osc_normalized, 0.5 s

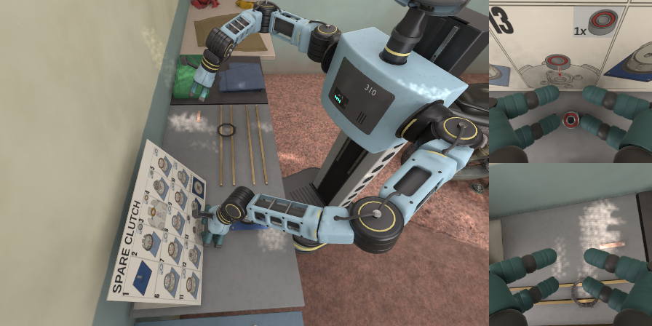R 513 -347 894, 45 -11 -88, -46 -88 -13, 25, tips 19 -21 109, 19 21 109, -19 21 109, -19 -21 109. L 634 77 711, 44 -17 -88, -37 -93 0, 22, tips 18 19 109, 19 -19 109, -19 -19 109, -19 19 109. Base. Camera 653 348 1450, -27 -52 -81, -91 42 4

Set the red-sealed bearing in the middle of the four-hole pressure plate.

[0.000, 0.000, 0.000, 0.000, 0.000, 0.000, 0.54, 0.000, 0.000, 0.000, 0.000, 0.000, 0.000, 0.000, 0.000, 0.000, 0.000, 0.000, 0.000, -0.002, -0.002, 0.000, 0.000, 0.000, 0.000, 0.91, 0.000, -0.059, 0.000, 0.000, 0.056, -0.001, 0.000, 0.056, -0.001, 0.000, -0.056, -0.001, 0.000, 0.000, 0.000]
